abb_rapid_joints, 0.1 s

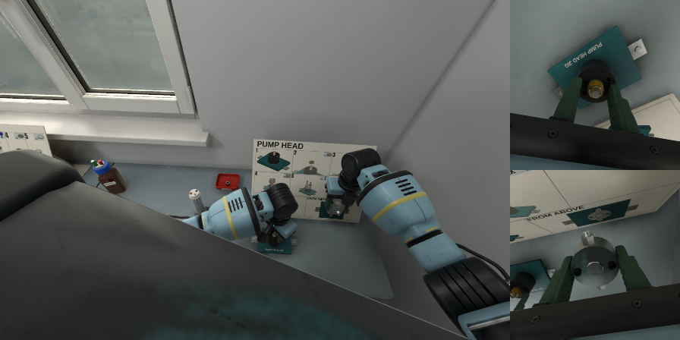R joints 58 7 -53 61 42 -93 22, 526 -88 133, 1 0 -100, 30 -95 0, 52. L joints 35 13 -51 89 29 -97 23, 386 76 62, 1 0 -100, 45 89 0, 34. Torso joints 518. Base. Head 22 48. Camera 83 29 721, 62 25 -74, 37 -93 0
T_ROB_R: MoveAbsJ [58.2,7.1,-52.9,61.4,41.6,-93.2,21.8], vmax, fine, tool0;
T_ROB_R: g_MoveTo 51.8;
T_ROB_L: MoveAbsJ [35.1,12.9,-51.5,89.3,29.2,-96.9,23.2], vmax, fine, tool0;
T_ROB_L: g_MoveTo 34.0;
Set_torso [518.4];
Set_base [0.0,0.0,0.0];
Set_head [22.0,48.1];

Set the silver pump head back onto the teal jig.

T_ROB_R: MoveAbsJ [58.1,7.1,-52.9,61.8,41.6,-93.4,22.0], vmax, fine, tool0;
T_ROB_R: g_MoveTo 41.8;
T_ROB_L: MoveAbsJ [35.7,13.5,-50.7,92.5,30.2,-100.2,23.7], vmax, fine, tool0;
